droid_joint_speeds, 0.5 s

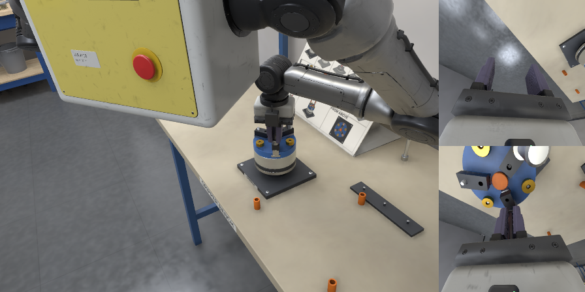R joints 35 33 -78 123 41 -96 71, 303 -89 169, 0 0 -100, 19 -98 0, 9. L joints 44 60 -74 128 58 -84 65, 348 261 229, 0 0 -100, -1 -100 0, 60. Torso joints 596. Base. Camera -427 -365 698, 70 43 -58, 45 -88 -11

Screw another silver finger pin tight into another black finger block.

[-0.08, -0.01, 0.06, -0.02, -0.05, -0.01, 0.22, 1.00, 0.00, 0.00, 0.00, 0.01, 0.00, 0.00, 0.00, 0.37, -0.002, 0.000, 0.000, 0.000]
